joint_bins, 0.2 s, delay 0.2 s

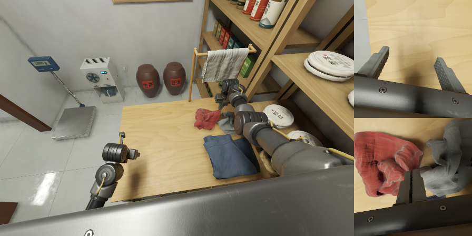R joints 46 11 8 37 -12 -82 8, 662 -402 921, 3 -1 -100, -18 -98 0, 2. L joints -4 12 -23 118 11 -92 0, 415 206 926, 33 1 -94, -24 -97 -9, 80. Torso joints 939. Base. Head -9 54. Camera 122 -11 1625, 58 -9 -81, -15 -99 0

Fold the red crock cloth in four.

111 121 131 172 129 116 125 0 128 128 127 128 128 128 129 186 128 128 128 128 128 128
